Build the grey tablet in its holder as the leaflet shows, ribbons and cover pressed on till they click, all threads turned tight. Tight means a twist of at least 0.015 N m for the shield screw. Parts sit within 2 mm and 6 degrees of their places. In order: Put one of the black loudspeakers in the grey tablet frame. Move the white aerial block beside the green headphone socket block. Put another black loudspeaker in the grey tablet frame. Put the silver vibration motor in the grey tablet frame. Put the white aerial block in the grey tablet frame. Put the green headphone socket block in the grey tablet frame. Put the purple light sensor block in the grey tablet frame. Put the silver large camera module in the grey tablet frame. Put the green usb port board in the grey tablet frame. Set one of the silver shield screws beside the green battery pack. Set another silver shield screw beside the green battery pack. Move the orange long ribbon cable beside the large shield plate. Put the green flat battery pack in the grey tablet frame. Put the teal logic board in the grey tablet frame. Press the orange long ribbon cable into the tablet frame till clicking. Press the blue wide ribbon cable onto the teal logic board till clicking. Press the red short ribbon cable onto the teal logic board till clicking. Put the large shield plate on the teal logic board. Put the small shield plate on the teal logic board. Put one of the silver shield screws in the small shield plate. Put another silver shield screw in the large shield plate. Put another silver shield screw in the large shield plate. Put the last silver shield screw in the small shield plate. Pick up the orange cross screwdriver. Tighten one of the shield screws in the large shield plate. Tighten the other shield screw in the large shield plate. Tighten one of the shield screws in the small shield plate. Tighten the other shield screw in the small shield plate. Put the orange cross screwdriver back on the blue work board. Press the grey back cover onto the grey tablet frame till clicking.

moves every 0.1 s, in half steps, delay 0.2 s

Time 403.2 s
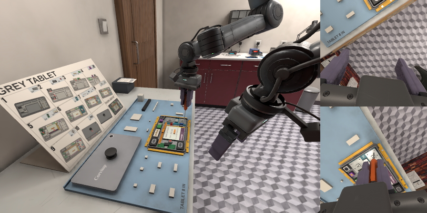C528 R524578396500600500584500446016e597497418 L537571323484596523582500557093e614470279

R500500500500388500500
R502500500498386498500
R502500500498384498500
R502500500498386500500
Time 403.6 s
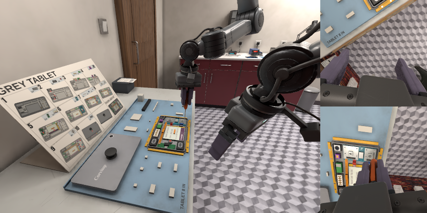C528 R524577396500600501598500520016e593500436 L537571323484596523582500557093e614470279

R502500500500386500500
R502498500500386500500
R498498502498386500500
R500500502498386498500
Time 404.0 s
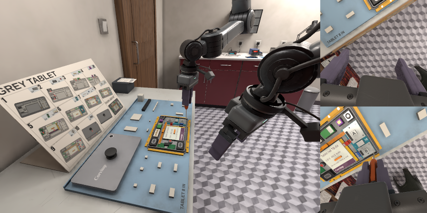C528 R524577396500600501546500589016e590500449 L537571323484596523582500557093e614470279

R500500500500386500500
R498500500500386500500
R498500502500386500500
R498500500500386500500
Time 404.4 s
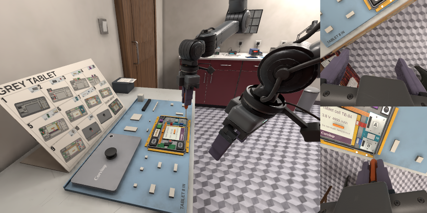C528 R524577396500600500461500592016e589499455 L537571323484596523582500557093e614470279

R498500500500386498500
R498500500500386498500
R498500498500386500500
R498500500500386500500
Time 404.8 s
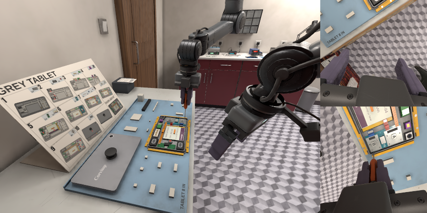C528 R524577396500600500404500529016e585499459 L537571323484596523582500557093e614470279

R498500500500384498500
R500500498500384498500
R500500496500386500500
R498500498500386500500
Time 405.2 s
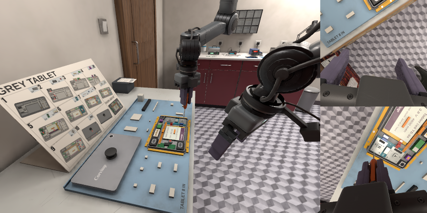C528 R523577396500600500417500444016e577500461 L537571323484596523582500557093e614470279

R498500498500386498500
R500500496500386498500
R500500498500386498500
R500500500500386500500
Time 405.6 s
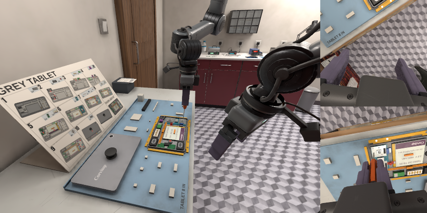C528 R523577396500600500490500400016e563500465 L537571323484596523582500557093e614470279

R502500498500386500500e429482514
R502500498500394498500
R502500498500434498500
hold
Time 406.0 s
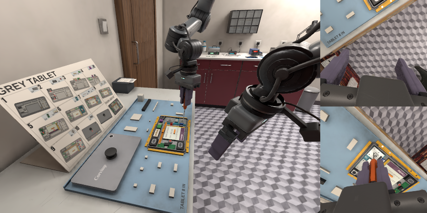C528 R523577396500600500570500429016e546496469 L537571323484596523582500557093e614470279

hold
hold
R504500504500472500500
R509500507500446500500
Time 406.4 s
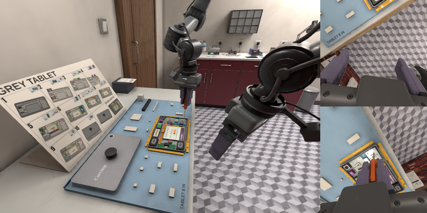C528 R523577395500600500582500443016e541495469 L537571323484596523582500557093e614470279

R505500508500460500500
hold
R502500500
hold
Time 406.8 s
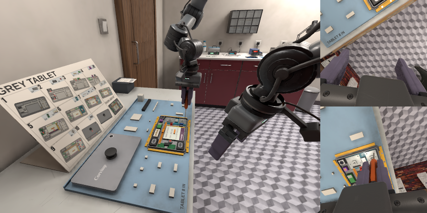C528 R524577397500600500594500467016e537493471 L537571323484596523582500557093e614470279

hold
hold
R500504500500522500500
R502508500500540500500
R502508500500530500500
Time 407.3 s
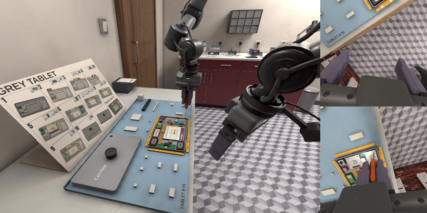C528 R525577397500600500594500467016e537493471 L537571323484596523582500557093e614470279

R500506500
R498504500
hold
hold
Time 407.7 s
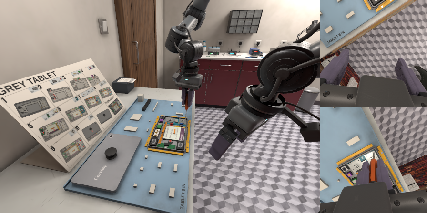C528 R525578397501600500586500449016e540494470 L537571323484596523582500557093e614470279

R496504500500502502500
R496504500500508502500
R496504500500522502500
R498504500500532502500e524506500
R498502500500522502500
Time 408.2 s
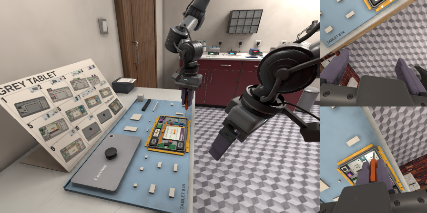C528 R525578396501600500584500446016e541494470 L537571323484596523582500557093e614470279

R498502500500508502500
R498502500500502500500
hold
hold
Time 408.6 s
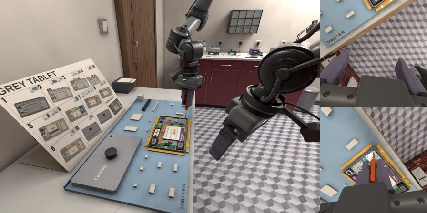C528 R525579396500600500575500434016e544495470 L537571323484596523582500557093e614470279

R498502500500520502509
R498502498500544502500
R498502496500570502500
R498502496500590500500
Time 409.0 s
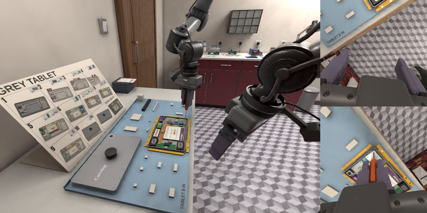C528 R525579396500600500570500429016e545495470 L537571323484596523582500557093e614470279

R498500498500598500500e571518482
R500500498500600500500
R500500498500602500500
R498500498500600500500
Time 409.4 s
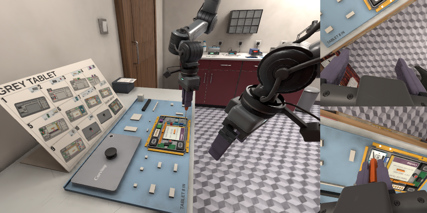C528 R524579396500600500516500401016e557499467 L537571323484596523582500557093e614470279

R498500498500600500509
R498500498500598502500
R500500498498584502500
R498500498498566500500
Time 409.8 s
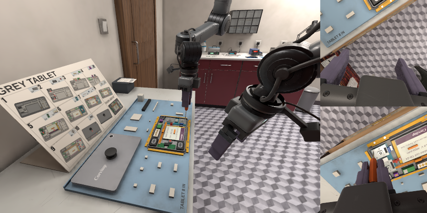C528 R524579396501600501443501418017e571500462 L537571323484596523582500557093e614470279

R498500498498538500497
R500500498500512502509
hold
hold
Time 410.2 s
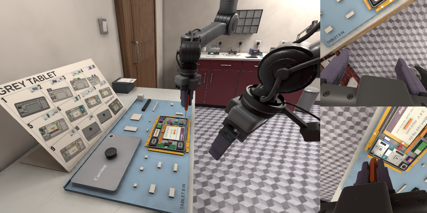C528 R524579396501600500411501455017e577500460 L537571323484596523582500557093e614470279

hold
hold
hold
R498500500498532500508
R498500500498566500500
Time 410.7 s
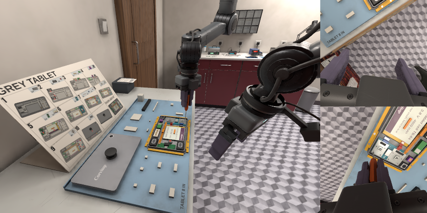C528 R524579396500600501410501456017e577500461 L537571323484596523582500557093e614470279

R500500496498580502500
R498496498500582502500
R490480505500590500500
R483464514500598500508
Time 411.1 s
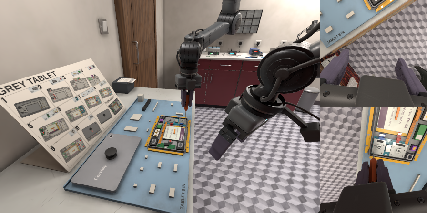C528 R524579396500600500400500494017e581500460 L537571323484596523582500557093e614470279

R473464531500602500500
R456472546500604502500
R443482557502604500500
R435488564502602500500
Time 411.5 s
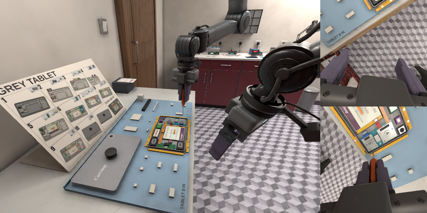C528 R520573399500600499422501563016e589499455 L537571323484596523582500557093e614470279

R432490568500602500500
R428490575500602500500
R426490575502602500500
R424490575502604500500
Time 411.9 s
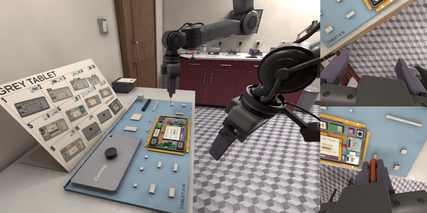C528 R507570413500600499491501600016e591501444 L537571323484596523582500557093e614470279

R425488577502604502500
R426490575502602502500
R430490573502602500500
R434490566500602500500
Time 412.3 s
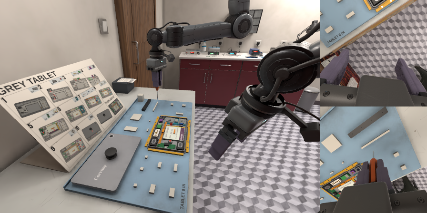C528 R491567430500600499565501576016e580504437 L537571323484596523582500557093e614470279

R439498560500604500500
R447508555500604500500
R454514548502602500500
R463516537502596500500
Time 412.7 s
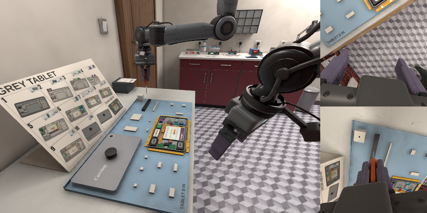C528 R476566444500600499600500506016e563505436 L537571323484596523582500557093e614470279

R480510520502558500500
R495504507500520500500
R502502500500502500500
hold
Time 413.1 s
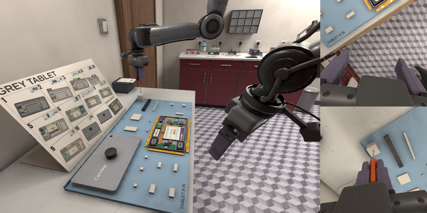C528 R468569452500600500583500444016e550504433 L537571323484596523582500557093e614470279

hold
R498504498
R496510496
hold
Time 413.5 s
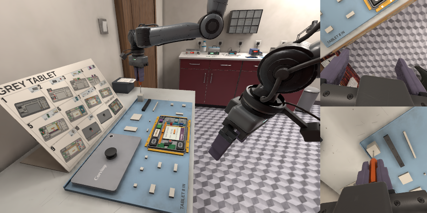C528 R468569452500600500582500443016e550504433 L537571323484596523582500557093e614470279

R500502498
hold
hold
hold
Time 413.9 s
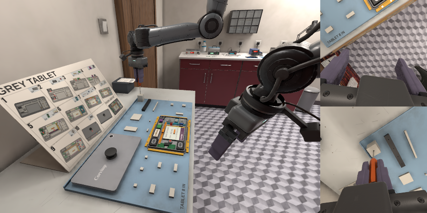C528 R468570452500600500583500444016e549503432 L537571323484596523582500557093e614470279

hold
hold
R500500502
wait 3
R500504500
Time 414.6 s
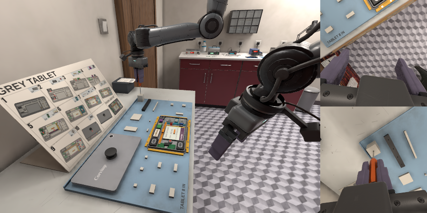C528 R468571452500600500583500444016e549503432 L537571323484596523582500557093e614470279

R500508500
hold
hold
hold
R500516500
